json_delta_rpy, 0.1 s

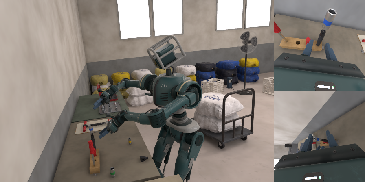R 507 -265 297, 89 27 -37, -8 -71 -70, 44. L 552 -86 153, 74 -37 -56, -44 -90 2, 40. Base. Camera 921 1096 747, -48 -84 -25, -86 51 -9

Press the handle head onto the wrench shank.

{"right": {"position": {"x": -12.5, "y": 4.8, "z": -20.7}, "rotation": {"roll": -1.0, "pitch": 6.1, "yaw": -0.2}}, "left": {"position": {"x": 0.5, "y": -0.2, "z": -0.4}}}
